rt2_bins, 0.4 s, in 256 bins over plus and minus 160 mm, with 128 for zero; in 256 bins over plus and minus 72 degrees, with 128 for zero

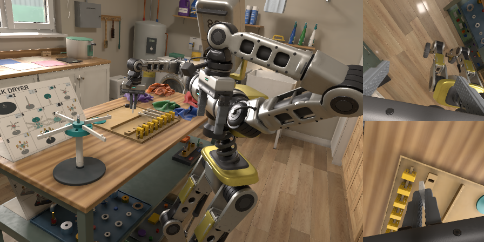R 300 -402 178, 0 0 -100, 98 -20 0, 7. L 199 277 388, 0 0 -100, 0 -100 0, 110. Base. Camera 478 857 631, -31 -88 -37, -95 29 11

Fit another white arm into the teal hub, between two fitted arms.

0 157 172 150 128 128 99 255 128 128 128 128 128 128 0 128 128 128
